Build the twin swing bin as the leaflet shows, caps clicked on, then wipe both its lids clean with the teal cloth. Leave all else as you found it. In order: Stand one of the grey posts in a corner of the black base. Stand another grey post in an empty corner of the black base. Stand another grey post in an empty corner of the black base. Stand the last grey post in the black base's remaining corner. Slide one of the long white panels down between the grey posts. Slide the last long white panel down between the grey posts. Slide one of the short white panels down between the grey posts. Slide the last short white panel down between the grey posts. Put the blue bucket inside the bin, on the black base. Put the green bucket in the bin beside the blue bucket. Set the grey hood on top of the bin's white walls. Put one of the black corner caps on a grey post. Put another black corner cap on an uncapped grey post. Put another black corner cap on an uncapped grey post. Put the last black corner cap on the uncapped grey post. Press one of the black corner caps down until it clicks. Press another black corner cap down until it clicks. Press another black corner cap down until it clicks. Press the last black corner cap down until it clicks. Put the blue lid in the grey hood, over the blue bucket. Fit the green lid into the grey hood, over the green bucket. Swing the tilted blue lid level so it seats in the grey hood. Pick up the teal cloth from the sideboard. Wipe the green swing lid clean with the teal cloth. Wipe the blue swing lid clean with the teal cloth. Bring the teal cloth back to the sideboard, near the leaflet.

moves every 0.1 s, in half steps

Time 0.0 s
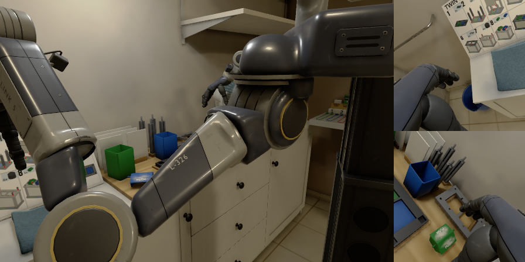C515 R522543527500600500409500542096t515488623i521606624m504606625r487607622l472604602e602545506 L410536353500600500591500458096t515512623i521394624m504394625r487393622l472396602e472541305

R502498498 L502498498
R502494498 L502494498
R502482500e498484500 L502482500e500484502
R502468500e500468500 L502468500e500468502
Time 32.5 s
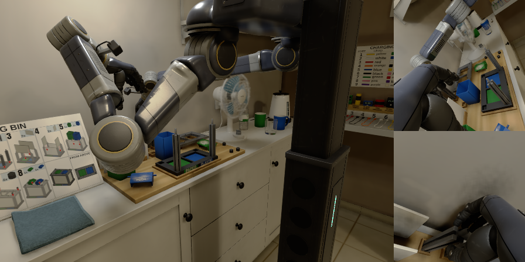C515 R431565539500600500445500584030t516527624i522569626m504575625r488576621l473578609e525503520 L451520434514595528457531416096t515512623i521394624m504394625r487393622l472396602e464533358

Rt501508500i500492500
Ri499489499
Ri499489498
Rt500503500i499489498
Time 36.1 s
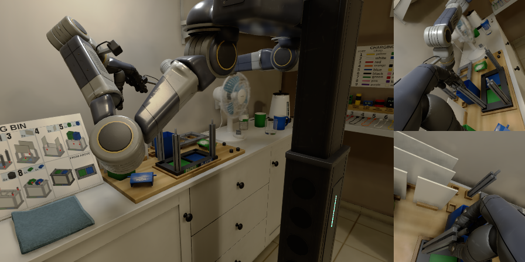C515 R459557496500598480452517586022t513531625i522561627m504575625r488576621l473578609e535499531 L451520434514595528457531416096t515512623i521394624m504394625r487393622l472396602e464533358

R504500502
R508506501500504504500
R510512501502508506500
R510512501502506506500
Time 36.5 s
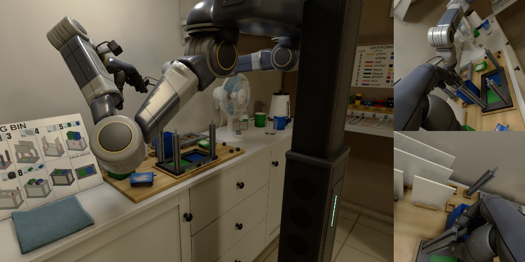C515 R460559497496598481455515588022t513531625i522561627m504575625r488576621l473578609e536500532 L451520434514595528457531416096t515512623i521394624m504394625r487393622l472396602e464533358

R506508502
R502504504
R503500508
R503498512
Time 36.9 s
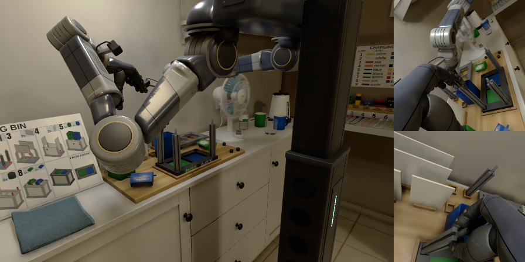C515 R460560498496598482455515588022t513531625i522561627m504575625r488576621l473578609e537501532 L451520434514595528457531416096t515512623i521394624m504394625r487393622l472396602e464533358

R505498510
R504500502502500500500
R503504492506500500500
R503506482510500499500
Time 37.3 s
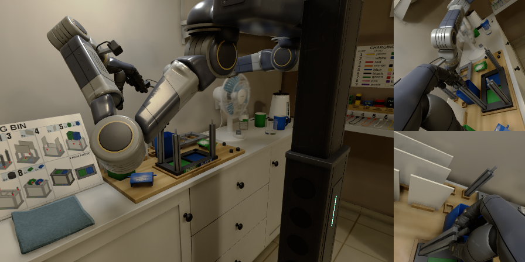C515 R461561498496599484455512589022t513531625i522561627m504575625r488576621l473578609e536501532 L451520434514595528457531416096t515512623i521394624m504394625r487393622l472396602e464533358

R502506476514500501500
R502506472518500501500
R502506470518500501500
R502506474516500499500e472492472
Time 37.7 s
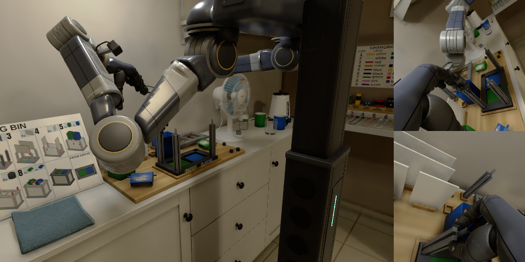C515 R460562493496600495455502589022t513531625i522561627m504575625r488576621l473578609e530501526 L451520434514595528457531416096t515512623i521394624m504394625r487393622l472396602e464533358

R503506480512500499500
R503502490
hold
hold
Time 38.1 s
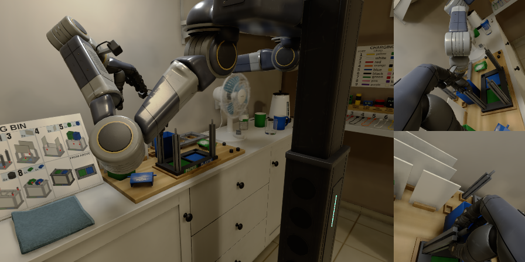C515 R460563490496600501455498589022t513531625i522561627m504575625r488576621l473578609e527500523 L451520434514595528457531416096t515512623i521394624m504394625r487393622l472396602e464533358

hold
Rt501502500i499490497
Rt500501500i500497499
Rt500499500i500501500m500501500r500501500l500501500
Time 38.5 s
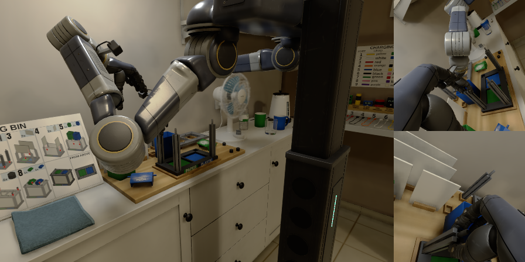C515 R460563490496600501455498589024t513529625i522560626m504575625r488576621l473578609e527500523 L451520434514595528457531416096t515512623i521394624m504394625r487393622l472396602e464533358

R502496500t500500499i500503500m500503500r500503500l500503500
R502480500t500498499i500504500m500504500r500504500l500504500
R504456500t500496500i500504500m500505500r500505500l500505500
R504428500t501489500i500515499m500508500r500509500l501506500e498462502
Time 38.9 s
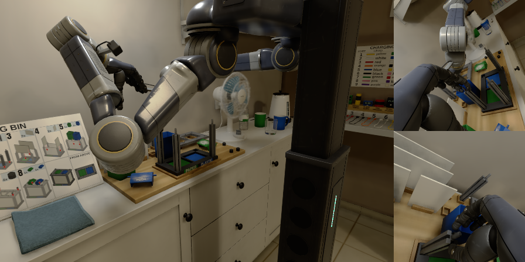C515 R460558490496600501455498589030t513527624i522564627m504579625r488580621l472582609e527498523 L451520434514595528457531416096t515512623i521394624m504394625r487393622l472396602e464533358

R502412504500498500500t502491500i499512499m500505500r500505500l500503500e500452504
R494424532500496498500m500501500r500501500e513460515
R484448563500496498500m500496500r500496500l500497500e524470524
R478474588500496498500i500499500m500494500r500494500l500496500e532484532
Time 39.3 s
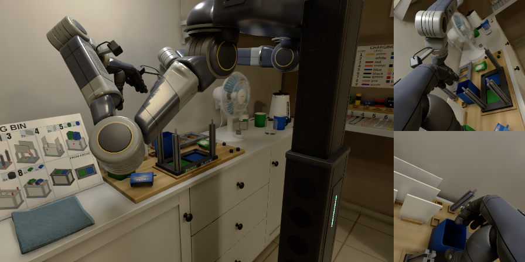C515 R458542500497600501453498588045t515518624i521576626m504582625r488582621l473584609e530489527 L451520434514595528457531416096t515512623i521394624m504394625r487393622l472396602e464533358

R476492598500496500500i500499500m500493500r500493500l500494500e530498530
R475498602500496500500e528502526
R475500600500494500500l500497500e523504521
R476500598500494500500e519506517
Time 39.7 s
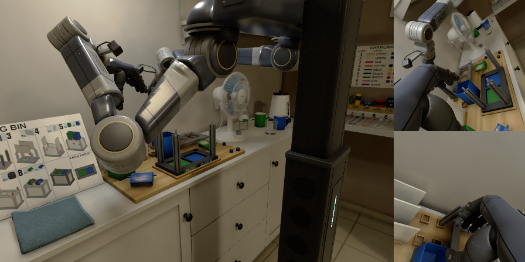C515 R451542522498600500449499586042t515518624i521575626m504576625r488577621l473579609e536489533 L451520434514595528457531416096t515512623i521394624m504394625r487393622l472396602e464533358

R475498600500496500500r500499500e513506511
R475498600500496500500e506504506 Le500498502
R476502598500496500500e498510500
R480518586502496500500e494518496
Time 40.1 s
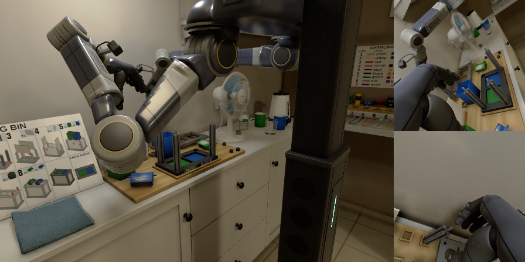C515 R445543543500600500447500585042t515518624i521575626m504576625r488576621l473578609e538490534 L451520434514595528457531416096t515512623i521394624m504394625r487393622l472396602e465533358

R484536567502496500500e489522493
R492544537500496500500e494524494
R499540510
R504524498
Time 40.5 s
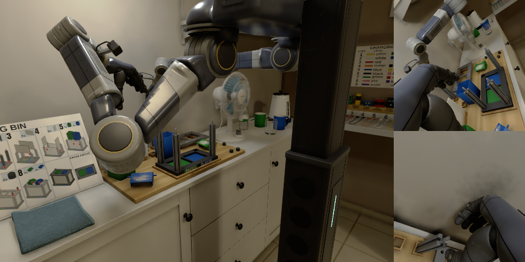C515 R443552550500600499445501583042t515518624i521575626m504576625r488576621l473578609e537495534 L451520434514595528457531416096t515512623i521394624m504394625r487393622l472396602e464533358

hold
hold
hold
R502514500
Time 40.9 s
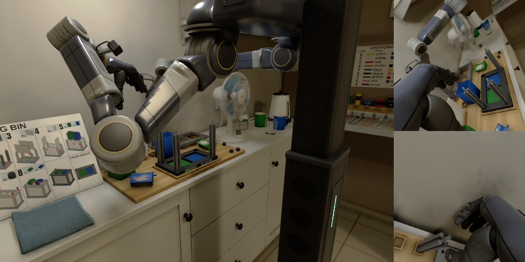C515 R443552550500600500445500583042t515518624i521575626m504576625r488576621l473578609e538495534 L451520434514595528457531416096t515512623i521394624m504394625r487393622l472396602e464533358

R502530500
R504542500
R504548500
R504542500
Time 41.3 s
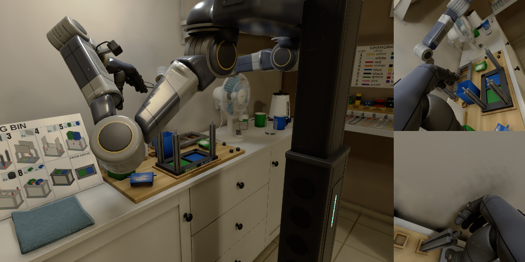C515 R443562550500600500445500583042t515518624i521575626m504576625r488576621l473578609e537500533 L451520434514595528457531416096t515512623i521394624m504394625r487393622l472396602e464533358

R502532500
R502516500
hold
R504498500
hold
Rt501508500i500493500
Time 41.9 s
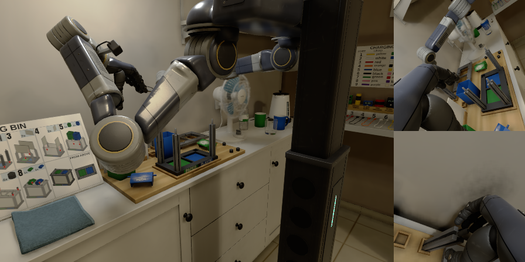C515 R443565550500600500445500584042t515518624i521575626m504576625r488576621l473578609e537503532 L451520434514595528457531416096t515512623i521394624m504394625r487393622l472396602e464533358

Rt502514500i501492501
Ri501492501
Ri500490500
Ri499488498
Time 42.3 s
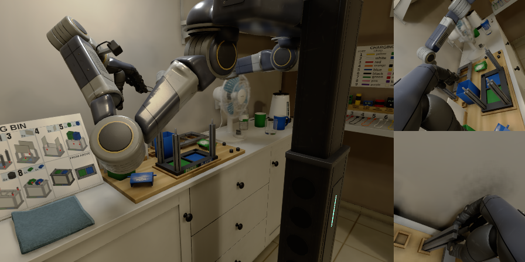C515 R443565550500600500445500584026t517531625i522567627m504576625r488576621l473578609e537503532 L451520434514595528457531416096t515512623i521394624m504394625r487393622l472396602e464533358

Rt500502500i499487497
Rt500504499i499486496
Rt500508498i499485495
Rt501512497i499484494
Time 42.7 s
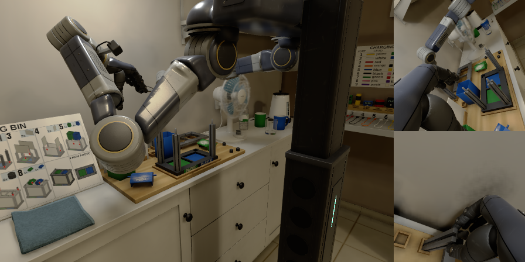C515 R443565550500600500445500584025t516527625i521559626m504576625r488576621l473578609e537503532 L451520434514595528457531416096t515512623i521394624m504394625r487393622l472396602e464533358

Rt501518495i499484493
Rt502520494i499484493
Rt502523494
hold
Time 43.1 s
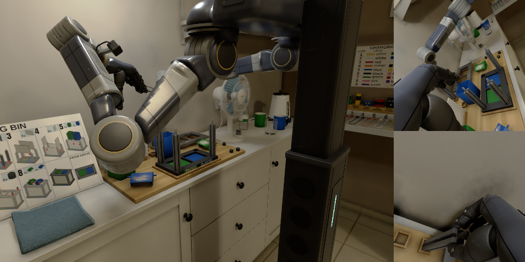C515 R443565550500600500445500584023t514529625i522558625m504576625r488576621l473578609e537503532 L451520434514595528457531416096t515512623i521394624m504394625r487393622l472396602e464533358

R504494500
R504476500e500484502
R508456497e500476506
R528444492498502500500e523468521
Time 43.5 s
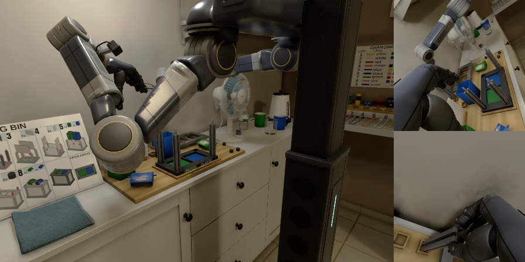C515 R443560550500600500445500584022t513531625i522560626m504576625r488576621l473578609e537500533 L451520434514595528457531416096t515512623i521394624m504394625r487393622l472396602e464533358

R553440484494502500500
R579450479492504499500
R596462474490504499500
R604476469488504499500e583490541
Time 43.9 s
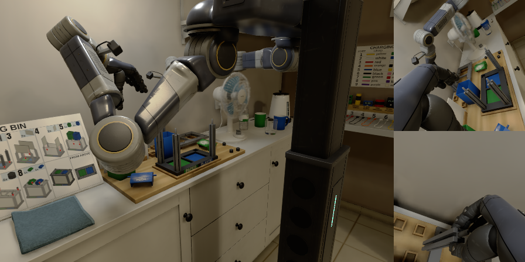C515 R458550546500600495447504585022t512531625i522560626m504576625r488576621l473578609e551494542 L451520434514595528457531416096t515512623i521394624m504394625r487393622l472396602e464533358

R604488469488504499500e584494535
R604502469488504499500e582506527
R602516467488504499500e582516521
R598530469488504499500e581522515
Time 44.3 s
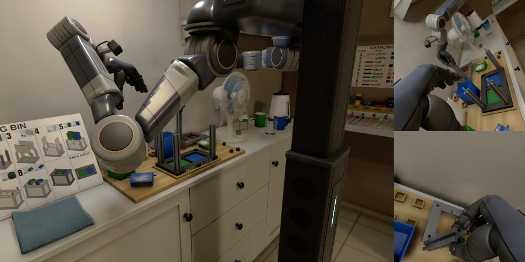C515 R478549540499599488450510586022t512531625i522560626m504576625r488576621l473578609e569495549 L451520434514595528457531416096t515512623i521394624m504394625r487393622l472396602e464533358

R592538472488504497500e575524509
R573532477490502499500e556520502
R549524485494502498500
R526512492
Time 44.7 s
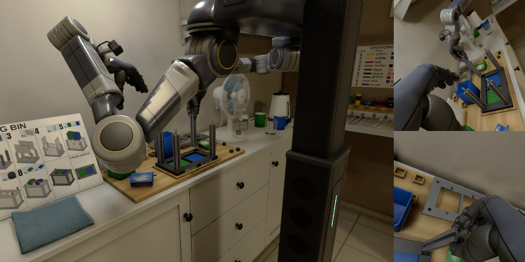C515 R496556534499598480452517586022t512531625i522560626m504576625r488576621l473578609e583499550 L451520434514595528457531416096t515512623i521394624m504394625r487393622l472396602e464533358

hold
R502500498
hold
hold
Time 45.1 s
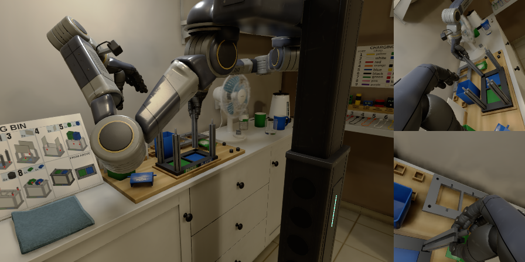C515 R497557533500598480452518586022t512531625i522560626m504576625r488576621l473578609e583500550 L451520434514595528457531416096t515512623i521394624m504394625r487393622l472396602e464533358

hold
R506506500496508498500
R508512499494514498500
R506512500496512498500
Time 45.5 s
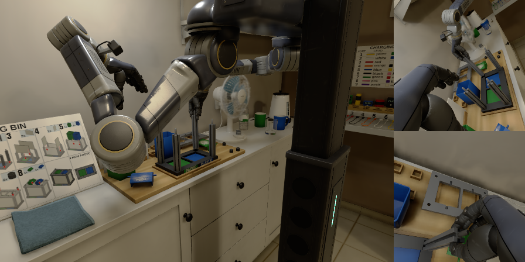C515 R497559533500597478457520588022t512531625i522560626m504576625r488576621l473578609e583501550 L451520434514595528457531416096t515512623i521394624m504394625r487393622l472396602e464533358

R504508500
R502504504
R503502508
R503500512
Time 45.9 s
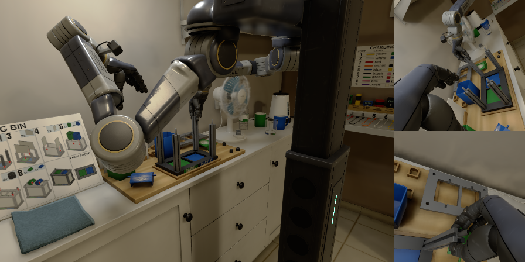C515 R498560534500597477459521589022t512531625i522560626m504576625r488576621l473578609e583502550 L451520434514595528457531416096t515512623i521394624m504394625r487393622l472396602e464533358

R503498510
R502500502502500502500
R501502492506500502500
R503506480512500499500
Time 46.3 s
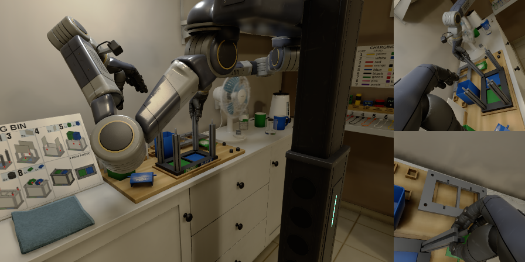C515 R498560535499598479459519589022t512531625i522560626m504576625r488576621l473578609e583502550 L451520434514595528457531416096t515512623i521394624m504394625r487393622l472396602e464533358

R502506474516500499500
R500506470516500501500e470492500
R500506470516500501500
R502508476516500499500
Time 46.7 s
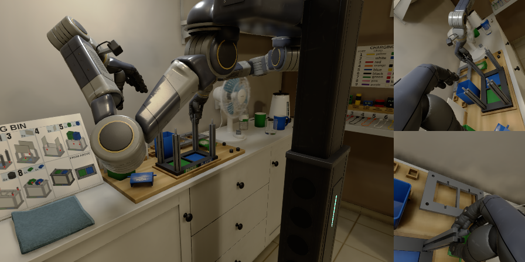C515 R497562529499600491459508591022t512531625i522560626m504576625r488576621l473578609e576501549 L451520434514595528457531416096t515512623i521394624m504394625r487393622l472396602e464533358

R503508480512500499500
R503504488
R504500494502500500500
hold
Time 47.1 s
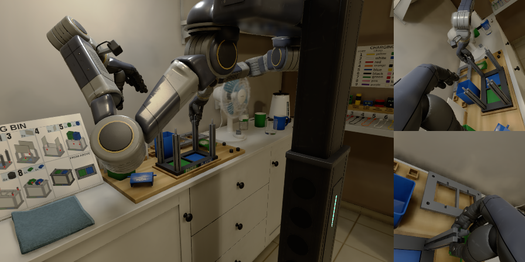C515 R497563527500600497459503591022t512531625i522560626m504576625r488576621l473578609e573501549 L451520434514595528457531416096t515512623i521394624m504394625r487393622l472396602e464533358

hold
hold
Lr500502500
R502500500 Li501500500m501500500r500520501l501508504
Li502500500r501552487l503537506
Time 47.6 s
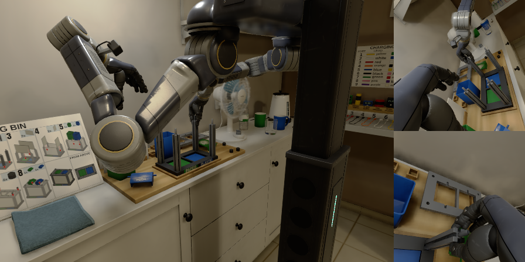C515 R497563527500600497459503591022t512531625i522560626m504576625r488576621l473578609e573501549 L451520434514595528457531416096t515512623i522394624m504394625r487405623l472400605e464533358

Lm502500500r502563458l507561486
Li502500500r502544447l507555457
Lr502516459l505528452
Lr501502485l501504471
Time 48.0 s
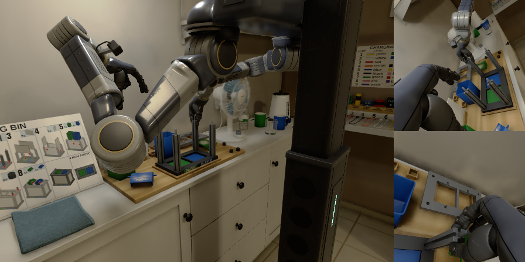C515 R497563527500600497459503591022t512531625i522560626m504576625r488576621l473578609e573501549 L451520434514595528457531416096t515512623i524395624m506394625r490460570l479462565e464533358

Ll500499491
Rt501502499i499487495 L502500502500498500500t500496501i500507501m500504500r500500497l500500497
Rt500501500i499495499 L493508516498492500500t500488501i500515501m500512500
Rt500499500i500501500m500501500r500501500l500501500 L484516535494482500500t500489501i500514501m500512500r500499497l500500499
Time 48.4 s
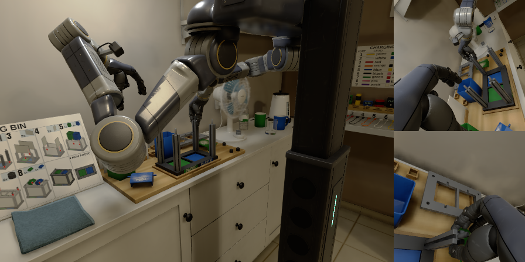C515 R497563527500600497459503591024t512528625i522558625m504576625r488576621l473578609e573501549 L450521436514595528459531414092t515508624i524402626m506398625r490460567l479461560e464533359

Rt501501500i500504501m500503500r500503500l500503500 L474526556492472499500t500487500i500511500m500512500
R502498502t501499499i500505500m500504500r500504500l500504500 L466532568492466499500t500488500i500511500m500512500e483500519
R502482500t501497500i500505500m500505500r500505500l500504500 L463534573492464499500t500487500i500511500m500512500e481498521
R506460500500498502500t502489499i500515499m500508500r500508500l500507500 L463534573490464501500t500487500i500511500m500512500e478496526
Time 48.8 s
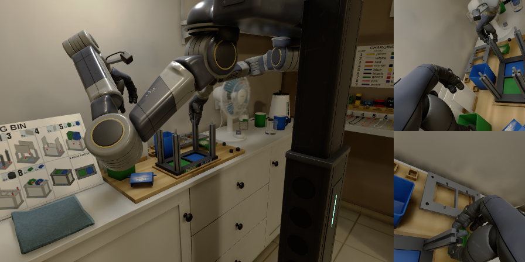C515 R497560527500600497459503591031t512526625i522565626m504581625r488580621l472583609e573501549 L441529451509597523484524404057t515490624i524419626m506416625r490460566l479461560e460533363

R520440501500492502500i499513500m500505500r500505500l500504500 L463536573490462501500t500488500i500512500m500512500e474494530
R538434503502484504500t502493500i499509500m500501500r500501500 L465534574492462501500t500490500i500512500m500512500e472494534
R555450508502474506500t501498500i499502500m500496500r500496500l500497500 L465534574492462501500t500491500i500508500m500512500e471492540
R563472512502468506500t501500500m500493500r500494500l500496500 L465534574490462501500t500491500i500506500m500505500e469488544
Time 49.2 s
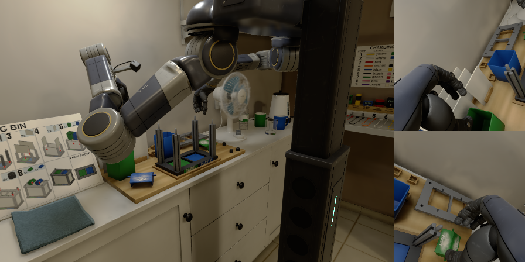C515 R504550528497600498448500586047t514518625i521576626m504583625r488583621l473585610e585494550 L433536465505598518508517402034t515479624i524431626m506429625r490460566l479461560e454531370

R557480518503466508500m500493500r500493500l500494500 L463534575490462501500t500497500m500505500e467488550
R546478525503466508500m500495500l500494500 L461534575492462501500t500497500m500503500e466484558
R528474536503466508500m500497500 L461536575492462501500t500498499i500503499m500502499
R513470547503466508500 L461536573490462501500t501488497i499507498m500506498r500500498l500500498
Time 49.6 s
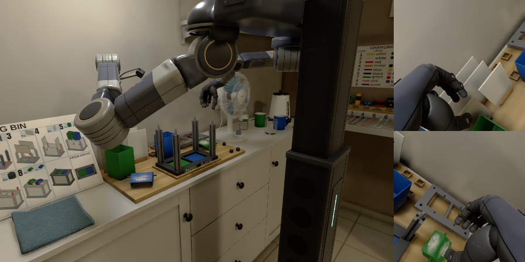C515 R514544535492600499426495567042t515518624i521575625m504576625r488576622l472578610e610491546 L423545484501599510538509408023t515473624i524435625m506434625r490460566l479461560e447528382

R502468556503466508500 L459536573490462501500t500497499i500502499m500502499r500500499l500499500
R498468558503466508500e547484477 L459536575490462501500t501491498i499504499m500505499r500500498l500500499e485492547
R499468552503466508500e537486480 L461536575492462501500t499504502i500496501m500498501r500500501l500500501e484478587
R507468542505466508500e531498482 L463534571490464501500
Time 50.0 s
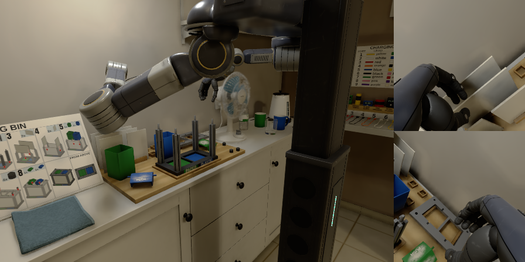C515 R513538546487599498413490549042t515518624i521575625m504575625r488576622l472578610e622488540 L415552498500600504559503420013t516466623i523439624m506438624r490460565l479461559e442524400

R516470531505466508500e533512480 L473532552492474501500e498488554
R525472518503466510500e533526480 L484528527496484500500e503500542
R536472502503464510500e534536476 L493516509t500501500e505506522
R544474491505464508500 L498504500e503502508
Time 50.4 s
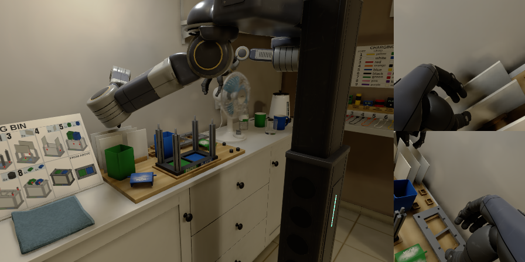C515 R519531551481598496404482521042t515518624i521575625m504575625r488576622l472578610e630493535 L411558506501600500570499428021t515471624i523435625m506435625r490460566l479461559e442523410

R551478481505466508500
R558480472503466508500
R562478468503464508500
R564480468504464506500e524536466
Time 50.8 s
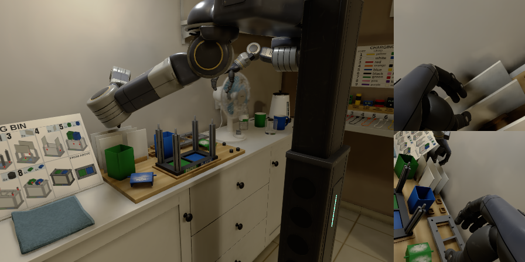C515 R532526545476597493403475495042t515518624i521575625m504575625r488576622l472578610e638503527 L411558506500600500570500428021t515471624i523435625m506435625r490460566l479461559e442523410

R564480466504464506500e522526468
R564480466502464506500e520522471
R562480466502464506500e513520477
R560480468502466506500e511516479
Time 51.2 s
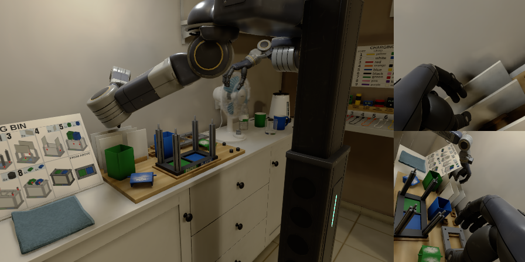C515 R544522539473596490408471473042t515518624i521575625m504575625r488576622l472578610e643509519 L411558505500600500570500428021t515471624i523435625m506435625r490460566l479461559e442523410

R552484473502470504500e507510486
R541490479500478502500e503506492 L502500498
R521494487500488500500e500502500
Re498498504
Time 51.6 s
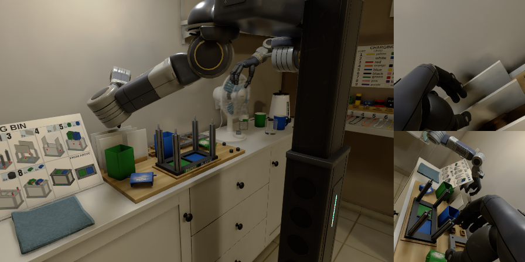C515 R552519535472595487415469458042t515518624i521575625m504575625r488576622l472578610e645511516 L411558506500600500570500428021t515471624i523435625m506435625r490460566l479461559e442523410

hold
R500500498
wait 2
R500500496
R500500494
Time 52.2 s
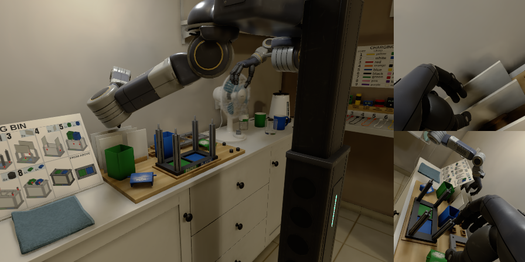C515 R552520535472595486415469458042t515518624i521575625m504575625r488576622l472578610e644511517 L411558506500600500570500428021t515471624i523435625m506435625r490460566l479461559e442523410

hold
hold
hold
L500514498
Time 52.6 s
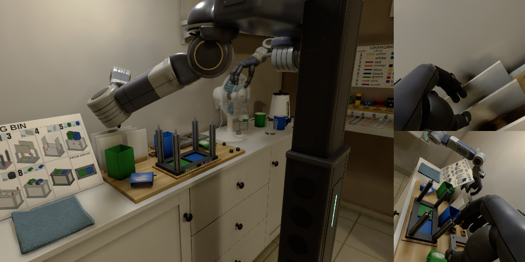C515 R552520535472595486415469458042t515518624i521575625m504575625r488576622l472578610e644511516 L411558506500600500570500428021t515471624i523435625m506435625r490460566l479461559e442523410

L500530498
L502544498
L502548498
L500544498
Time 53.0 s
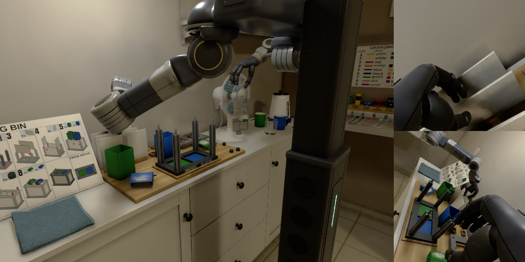C515 R552520535472595486415469458042t515518624i521575625m504575625r488576622l472578610e644511516 L411568506500600500570500428021t515471624i523435625m506435625r490460566l479461559e444527410

L500532496
L502516496
hold
hold
L500500498500498500500t500495500i500503500m500503500
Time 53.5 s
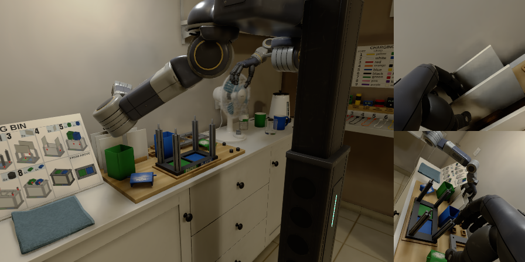C515 R552520535472595486415469458042t515518624i521575625m504575625r488576622l472578610e644511516 L411572505500600500570500428021t515471624i523435625m506435625r490460566l479461559e445529409

Li500504500m500504500
Lt500495500i500504500m500504500
L502498498t500495500i500505500m500504500
Lt500496500i500505500m500504500
